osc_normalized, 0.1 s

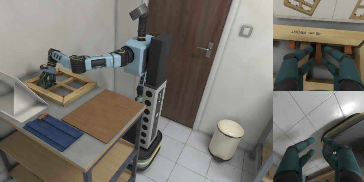R 150 -281 373, 0 0 -100, -83 56 0, 20, tips 19 -18 131, 19 18 131, -19 18 131, -19 -18 131. L 507 507 889, -4 50 -87, 100 9 1, 27, tips 19 22 131, 19 -22 131, -19 -16 133, -19 17 133. Base. Camera -586 1259 1634, 38 -76 -53, -87 -49 8

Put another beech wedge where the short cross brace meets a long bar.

[0.000, 0.000, 0.000, 0.000, 0.000, 0.000, 0.65, 0.000, 0.000, 0.000, 0.000, 0.000, 0.000, 0.000, 0.000, 0.000, 0.000, 0.000, 0.000, -0.003, 0.000, -0.001, 0.000, 0.000, 0.000, 0.51, 0.000, 0.000, 0.000, 0.000, 0.000, 0.000, 0.000, 0.000, 0.000, 0.000, 0.000, 0.000, 0.000, 0.000, 0.000]
